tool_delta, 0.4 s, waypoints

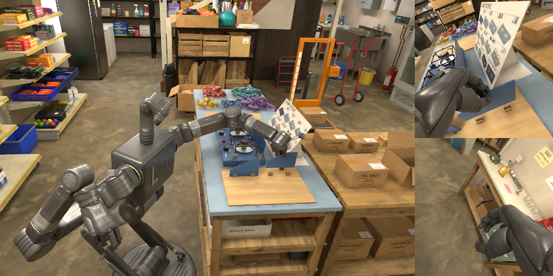R -276 719 615, 0 100 0, 72 0 -69, 26, tips 15 26 125, 24 67 125, 6 68 125, -10 40 66, -21 39 60. L 437 820 1295, 33 93 13, 9 10 -99, 0, tips 15 -39 125, 24 -53 126, 6 -53 126, -10 -41 60, -21 -41 54. Base. Camera 962, 2 49 87, 100 -3 0

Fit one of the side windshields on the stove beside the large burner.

R500500500500500500499t500500500i499499500m500500500l500500500 L538490397500500500501t501491498i499504499m500504498r500500500l500501501 B500500500
